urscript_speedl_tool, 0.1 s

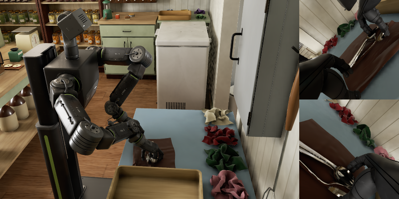R -16 892 1080, 1 100 -1, 100 -1 1, 66, tips 12 0 105, 20 79 105, 5 79 106, -8 34 55, -17 33 50. L -100 877 1231, 10 99 -1, -99 10 13, 37, tips 12 -14 104, 20 -64 106, 5 -64 105, -8 -34 56, -18 -33 50. Base. Camera 1675, -1 47 88, 100 3 0

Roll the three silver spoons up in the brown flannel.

speedl(in_tool([0.002, -0.003, -0.045, 0.00, 0.00, 0.00]), a=5) # right
rq_move(39) # right
set_thumb([0.000, 0.000, 0.000]) # right
set_index([0.000, 0.000, 0.000]) # right
set_middle([0.000, 0.014, 0.000]) # right
set_ring([0.000, 0.000, 0.000]) # right
set_little([0.000, 0.000, 0.000]) # right
speedl(in_tool([0.000, 0.000, 0.000, 0.00, 0.00, 0.00]), a=5) # left
rq_move(136) # left
set_thumb([0.000, 0.000, 0.000]) # left
set_index([0.000, 0.000, 0.000]) # left
set_middle([0.000, 0.000, 0.000]) # left
set_ring([0.000, 0.000, 0.000]) # left
set_little([0.000, 0.000, 0.000]) # left
set_base([0.000, 0.000, 0.00])
